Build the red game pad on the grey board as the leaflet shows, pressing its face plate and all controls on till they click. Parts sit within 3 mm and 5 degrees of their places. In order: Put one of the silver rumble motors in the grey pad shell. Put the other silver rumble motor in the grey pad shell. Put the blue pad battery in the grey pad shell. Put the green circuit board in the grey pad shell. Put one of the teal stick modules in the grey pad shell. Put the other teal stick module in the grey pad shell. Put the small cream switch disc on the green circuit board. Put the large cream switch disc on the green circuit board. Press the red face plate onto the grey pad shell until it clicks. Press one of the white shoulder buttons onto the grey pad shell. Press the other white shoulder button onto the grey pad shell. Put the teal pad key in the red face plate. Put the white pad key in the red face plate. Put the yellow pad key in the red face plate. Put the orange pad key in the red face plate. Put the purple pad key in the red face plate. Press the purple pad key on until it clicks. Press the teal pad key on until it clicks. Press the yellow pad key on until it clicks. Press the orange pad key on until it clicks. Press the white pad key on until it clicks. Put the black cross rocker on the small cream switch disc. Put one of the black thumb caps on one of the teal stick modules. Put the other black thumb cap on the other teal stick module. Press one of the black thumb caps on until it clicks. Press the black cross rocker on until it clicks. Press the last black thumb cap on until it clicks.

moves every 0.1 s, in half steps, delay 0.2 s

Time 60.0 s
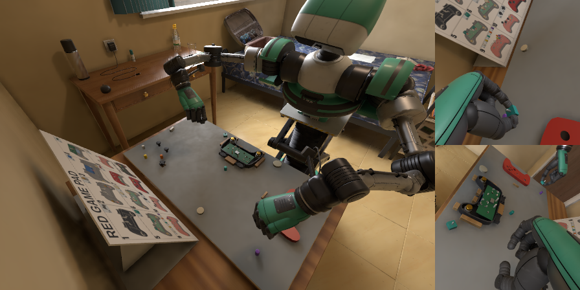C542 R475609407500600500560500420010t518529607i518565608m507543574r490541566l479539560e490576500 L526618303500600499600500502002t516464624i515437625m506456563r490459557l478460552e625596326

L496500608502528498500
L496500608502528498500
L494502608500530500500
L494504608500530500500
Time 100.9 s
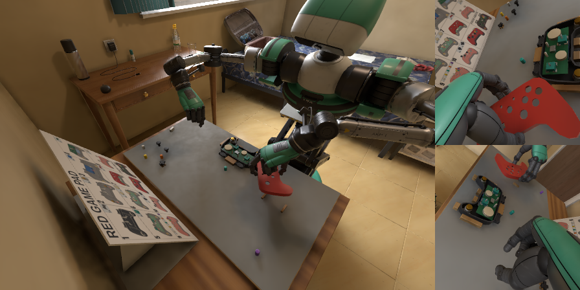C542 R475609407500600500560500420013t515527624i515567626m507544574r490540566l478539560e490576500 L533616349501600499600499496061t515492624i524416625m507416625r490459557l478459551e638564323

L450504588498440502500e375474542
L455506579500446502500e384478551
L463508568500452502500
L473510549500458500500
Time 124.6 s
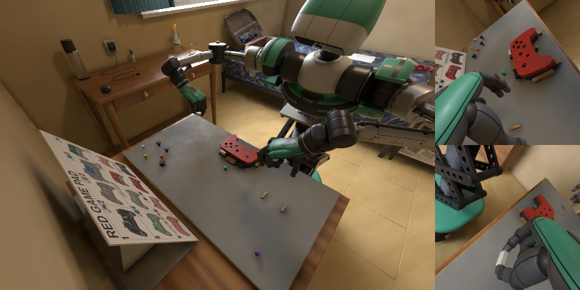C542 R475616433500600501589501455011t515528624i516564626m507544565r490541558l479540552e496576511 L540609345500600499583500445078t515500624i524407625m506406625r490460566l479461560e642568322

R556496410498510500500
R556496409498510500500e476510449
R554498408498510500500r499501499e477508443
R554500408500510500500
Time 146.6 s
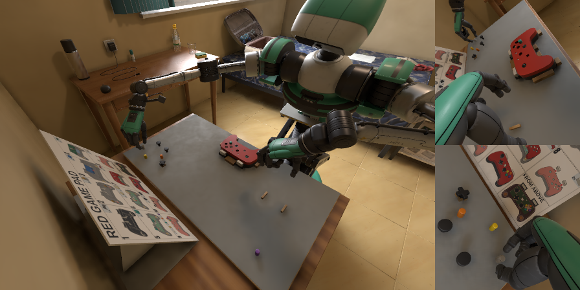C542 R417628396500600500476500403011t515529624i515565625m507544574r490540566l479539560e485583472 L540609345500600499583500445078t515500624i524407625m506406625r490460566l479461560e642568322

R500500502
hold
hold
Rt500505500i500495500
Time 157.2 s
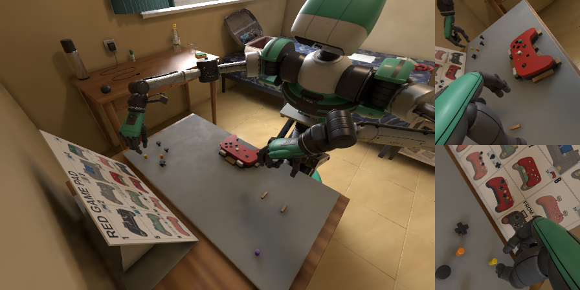C542 R423621382500600500476500403009t515530624i515564626m506544574r490541566l478539560e484581465 L540609345500600499583500445078t515500624i524407625m506406625r490460566l479461560e642568322

R500506498
R502510500
R502512500500502500500
R500518500
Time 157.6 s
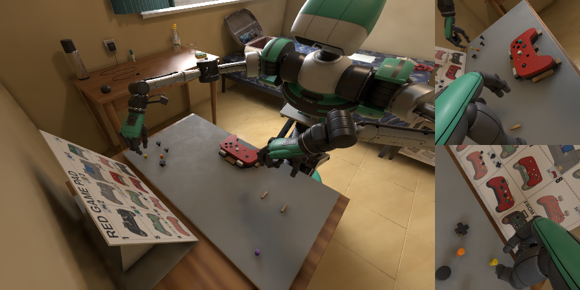C542 R423622381500600500476500403010t515529624i515564626m506544574r490541566l478539560e484581465 L540609345500600499583500445078t515500624i524407625m506406625r490460566l479461560e642568322

R500522500
R502522500
R500518500
R500514500
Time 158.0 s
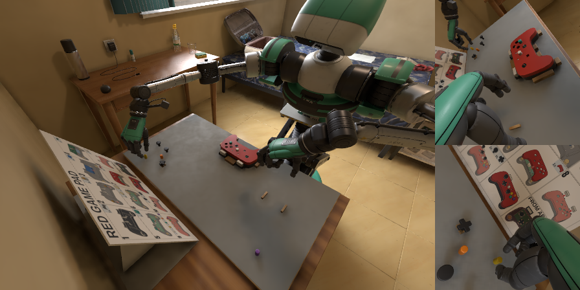C542 R423626381500600500475500403011t515528624i515565626m506544574r490541566l478539560e485583465 L540609344500600499583500445078t515500624i524407625m506406625r490460566l479461560e642568322

R502510500
hold
R500500502
hold
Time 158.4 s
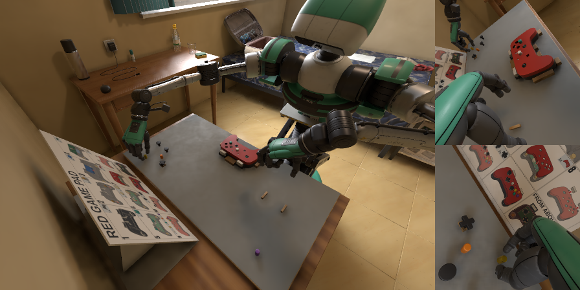C542 R423629381500600500475500403011t515528624i515565626m506544574r490541566l478539560e485584465 L540609344500600499583500445078t515500624i524407625m506406625r490460566l479461560e642568322

hold
Rt500504500i500496500
Rt500506500i500493500
hold
Rt500505500i501493500
Rt500505500i501493500
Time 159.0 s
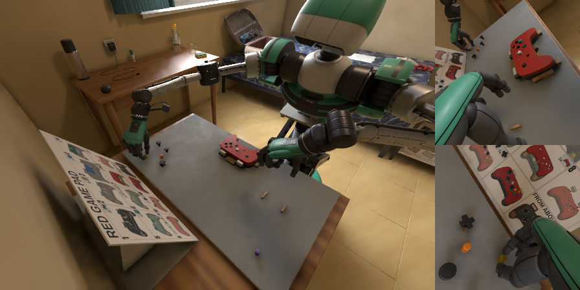C542 R423629381500600500475500403005t515532624i515560626m506544574r490541566l478539560e485584466 L540609344500600499583500445078t515500624i524407625m506406625r490460566l479461560e642568322

Rt500501500
Rt501505498i501493497m500500499l501500499
Rt501509497i502490496m500500497r500500497l501500497
Rt502512496i502490496
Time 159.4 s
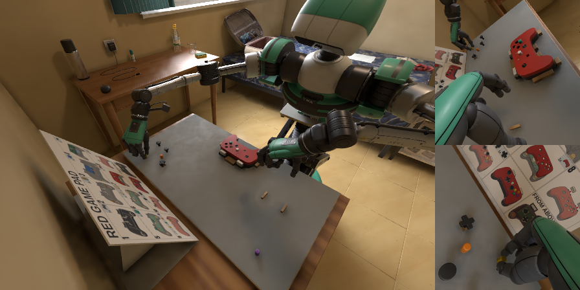C542 R423629381500600500475500403001t515533625i516556627m506544574r490541566l478539560e485584466 L540609344500600499583500445078t515500624i524407625m506406625r490460566l479461560e642568322

R500492500t501513496i502489496m500500497r500500497
R500480500m500500497r500500497l501501497
R500468500t501511497m500500497
R502460500m500500497r500500497
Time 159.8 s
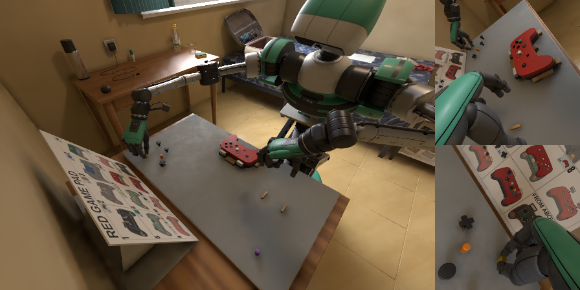C542 R423628381500600500475500403000t515534624i516556626m506544571r490540563l479539557e485584466 L540609344500600499583500445078t515500624i524407625m506406625r490460566l479461560e642568322

R506454501500506500500m500500497r500501497l500500498
R514450500500516500500
R544460502500530500500m500500497r500501497l500500498
R576474506500540500500e502484577
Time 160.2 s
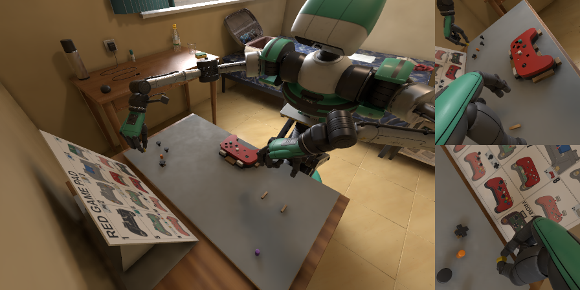C542 R424621381500600500473500404000t515534624i516556626m506544568r490541560l479540554e484581466 L540609344500600499583500445078t515500624i524407625m506406625r490460566l479461560e642568322

R598484507500544500500m500500497r500501498l500501499
R608488506500544498500
R612494505500542498500
R612496505500542498500t502511497m500501499r500501499l500501499
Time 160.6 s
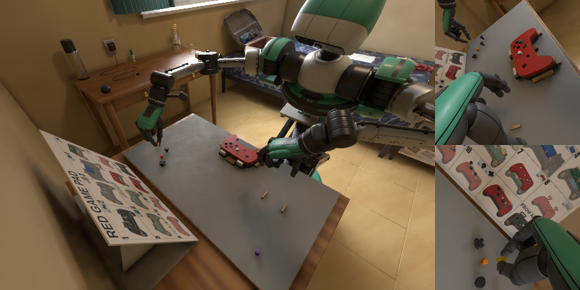C542 R441614383499600500445499417000t515534624i516556626m506544564r490542557l479540552e485578480 L540609345500600499583500445078t515500624i524407625m506406625r490460566l479461560e642568322

R612496505500540498500
R610498506500540498500
R612500505502540498500e493494473
R612504505502540498500e492494457
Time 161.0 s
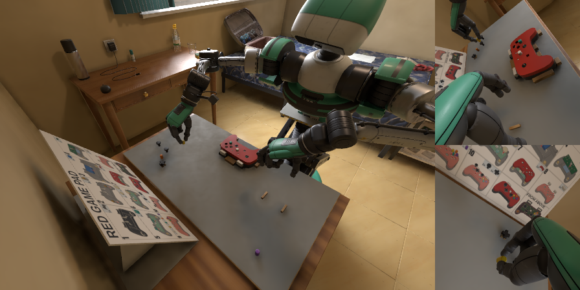C542 R465613385499600499422499438001t515534624i516556626m506545563r490543556l478541551e486577486 L540609344500600499583500445078t515500624i524407625m506406625r490460566l479461560e642568322

R610504504502542498500e492500440
R608506506502544498500e494504425
R600508505502540498500e496500421
R584512503502538498500e500488421
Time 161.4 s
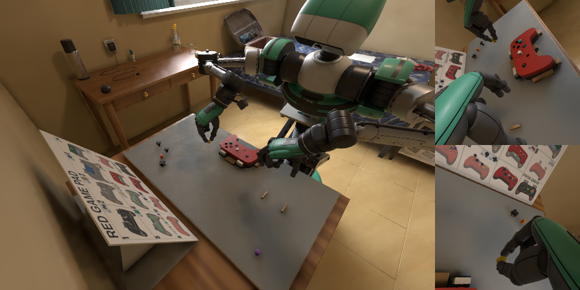C542 R488614386499600498406498465001t515534624i516556626m506545563r490543556l478541551e484577478 L540609344500600499583500445078t515500624i524407625m506406625r490460566l479461560e642568322

R562512502504532499500e502480436
R542514501504526499500e505480448
R524514501502520498500e504484466
R510514501502512498500e502490482
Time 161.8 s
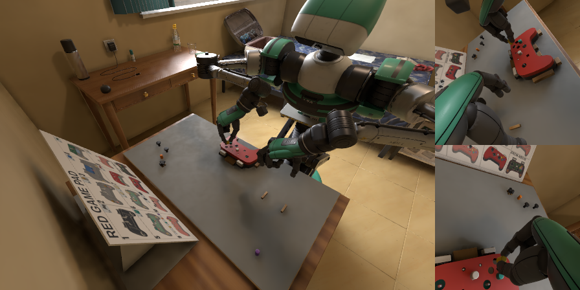C542 R505617387499600499400499491001t515534624i516556626m506545563r490543556l478541551e484575463 L540609344500600499583500445078t515500624i524407625m506406625r490460566l479461560e642568322

R504508501502506498500
hold
hold
hold
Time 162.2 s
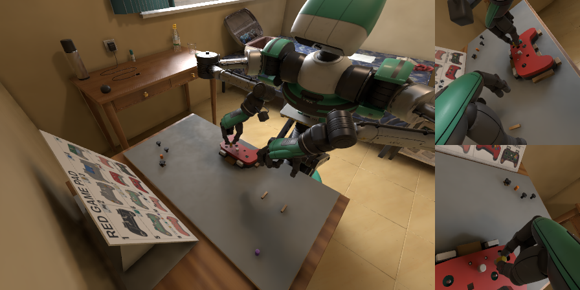C542 R507619387499600500400499499001t515534624i516556626m506545563r490543556l478541551e485573458 L540609345500600499583500445078t515500624i524407625m506406625r490460566l479461560e642568322

R500502500
R500504500e500490502
R500506500e499484504
R500504500e500486502
Re500492502
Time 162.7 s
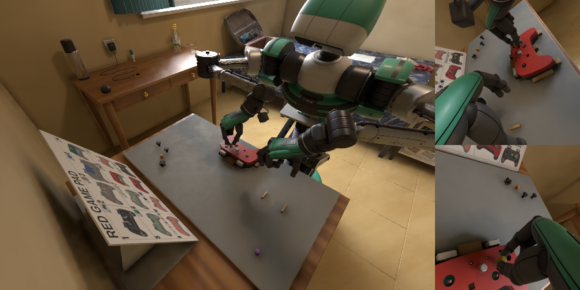C542 R507620387499600500400499499001t515534624i516556626m506545563r490543556l478541551e485572458 L540609344500600499583500445078t515500624i524407625m506406625r490460566l479461560e642568322

R500502500
hold
R502500502
hold
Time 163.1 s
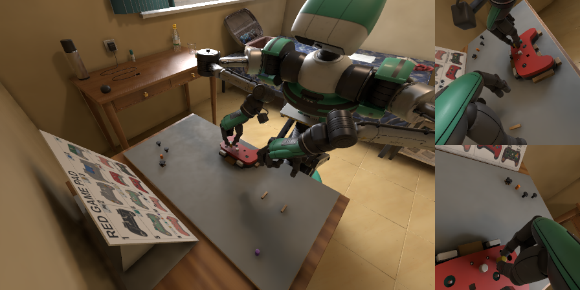C542 R507621387499600500400499499001t515534624i516556626m506545563r490543556l478541551e485570458 L540609344500600499583500445078t515500624i524407625m506406625r490460566l479461560e642568322

hold
R500500502498500500500e502488500
R500502502e502480502
R500504500e502486498
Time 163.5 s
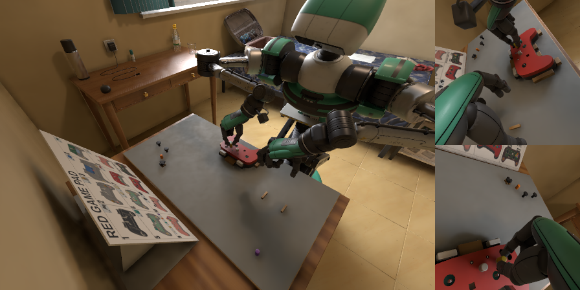C542 R507621387499600500400499499001t515534624i516556626m506545563r490543556l478541551e485570458 L540609344500600499583500445078t515500624i524407625m506406625r490460566l479461560e642568322

R500504500e502488498
Re502490498
hold
hold
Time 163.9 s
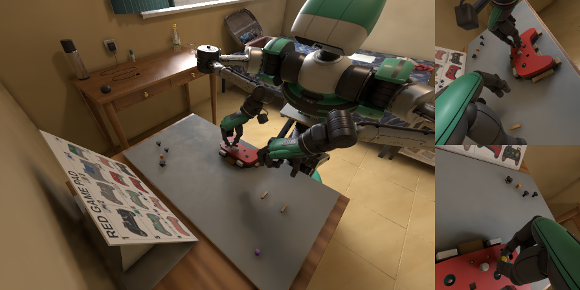C542 R507622388499600500400499499001t515534624i516556626m506545563r490543556l478541551e485567459 L540609345500600499583500445078t515500624i524407625m506406625r490460566l479461560e642568322

R500494500e502492498
R500488500e502482502
Re504480499
hold
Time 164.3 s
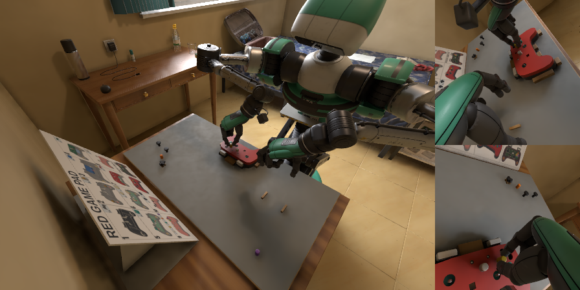C542 R507621388500600500400500499001t515534624i516556626m506545563r490543556l478541551e485565459 L540609344500600499583500445078t515500624i524407625m506406625r490460566l479461560e642568322

R500500500e502486500
R500502502e504484499
R500502502
hold
